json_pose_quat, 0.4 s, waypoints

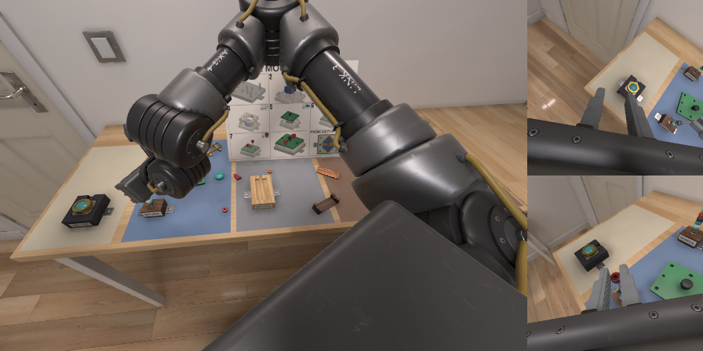R 532 22 144, 74 43 -51, 50 -87 0, 14. L 522 260 257, 69 0 -73, 0 -100 1, 30. Base. Head -35 48. Camera 114 -46 491, 54 -39 -75, -58 -82 0
{"right": {"position": [0.532, 0.022, 0.144], "rotation": [0.127, -0.840, -0.225, -0.477], "gripper": 0.014}, "left": {"position": [0.522, 0.260, 0.257], "rotation": [0.003, 0.930, 0.001, 0.369], "gripper": 0.030}, "base": [0.000, 0.000, 0.000], "head": [-0.618, 0.844]}

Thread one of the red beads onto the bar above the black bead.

{"right": {"position": [0.532, 0.022, 0.139], "gripper": 0.000}}
